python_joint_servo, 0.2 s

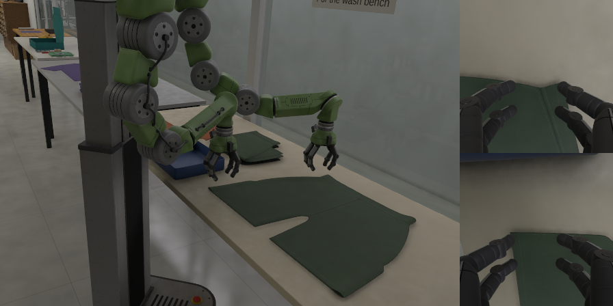R joints -66 -20 42 86 128 138 149, 222 113 859, 0 0 -100, 72 70 0, 52, tips 18 -34 147, 18 34 147, -18 34 147, -18 -34 147. L joints 14 15 34 49 139 121 -29, 565 320 856, 0 -1 -100, 89 45 0, 52, tips 18 34 147, 18 -34 147, -18 -34 147, -18 34 147. Torso joints 765. Base. Camera 482 -1141 1459, -17 91 -38, 98 21 6
right.servo_j([-1.144, -0.353, 0.741, 1.495, 2.227, 2.406, 2.602])
right.gripper.move(0.052)
right.move_thumb(0.018, -0.034, 0.147)
right.move_index(0.018, 0.034, 0.147)
right.move_middle(-0.018, 0.034, 0.147)
right.move_ring(-0.018, -0.034, 0.147)
left.servo_j([0.249, 0.256, 0.586, 0.863, 2.424, 2.109, -0.504])
left.gripper.move(0.052)
left.move_thumb(0.018, 0.034, 0.147)
left.move_index(0.018, -0.034, 0.147)
left.move_middle(-0.018, -0.034, 0.147)
left.move_ring(-0.018, 0.034, 0.147)
torso.move(0.765)
base.move(0.000, 0.000, 0.000)

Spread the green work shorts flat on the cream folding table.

right.servo_j([-1.158, -0.327, 0.702, 1.486, 2.250, 2.372, 2.658])
right.gripper.move(0.049)
right.move_thumb(0.018, -0.032, 0.146)
right.move_index(0.018, 0.031, 0.146)
right.move_middle(-0.018, 0.031, 0.146)
right.move_ring(-0.018, -0.031, 0.146)
left.servo_j([0.245, 0.269, 0.558, 0.857, 2.432, 2.081, -0.445])
left.gripper.move(0.050)
left.move_thumb(0.018, 0.033, 0.147)
